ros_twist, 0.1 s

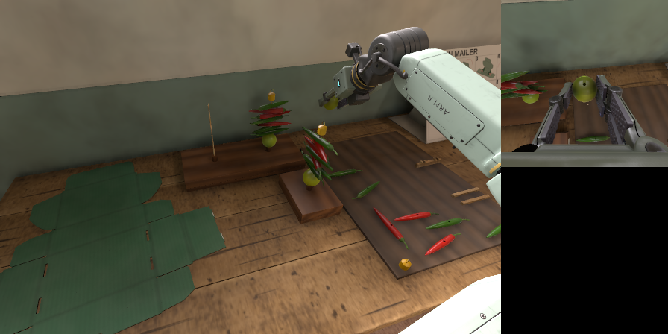R 892 -116 1063, 68 23 -70, 32 -95 0, 40. Base. Camera 240 12 1358, 75 11 -65, 15 -99 0

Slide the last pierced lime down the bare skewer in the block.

twist: {linear: {x: -0.100, y: 0.189, z: 0.165}, angular: {x: -0.02, y: -0.02, z: -0.09}}
gripper: {position: 0.034}
cmd_vel: {linear: {x: 0.000, y: 0.000}, angular: {z: 0.00}}
